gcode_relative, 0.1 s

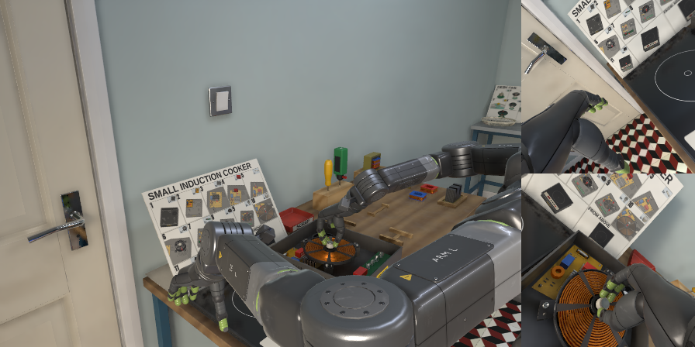R 538 -13 72, 1 1 -100, 99 12 1, 15, tips 14 29 124, 24 59 125, 7 59 126, -10 43 56, -22 42 51. L 453 471 134, 0 0 -100, -100 -1 0, 96, tips 15 12 123, 21 -106 124, 4 -106 125, -13 -107 122, -28 -104 102. Base. Camera -101 795 627, 72 -62 -32, -65 -76 -2

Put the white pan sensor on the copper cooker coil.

T1 G91 G1 X0.1 Y-0.1 Z-1.9 A0.0 B0.0 C0.0 S0.2
